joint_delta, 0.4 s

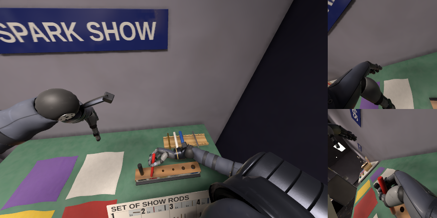R joints -8 40 -23 97 131 -44 -22, 379 -114 954, -24 96 -16, 97 25 0, 0, tips 13 41 122, 21 52 123, 4 54 124, -13 57 121, -28 54 110. L joints 89 28 -76 113 57 -97 79, 517 48 1204, 0 0 -100, -100 0 0, 96, tips 15 12 123, 21 -106 124, 4 -106 125, -13 -107 122, -28 -104 102. Torso joints 830. Base. Head -30 40. Camera 124 -43 1551, 66 -39 -64, -50 -86 0

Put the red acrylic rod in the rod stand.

R500496498503474509470500t504510496i500495499m500496499r501496500l500499500 B500500500
